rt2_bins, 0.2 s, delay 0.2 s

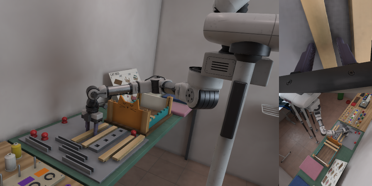R 775 28 786, 0 0 -100, -100 0 0, 44. Base. Camera 100 805 1318, 44 -85 -27, -87 -48 10

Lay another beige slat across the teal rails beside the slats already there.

0 128 128 128 128 127 127 240 128 128 128
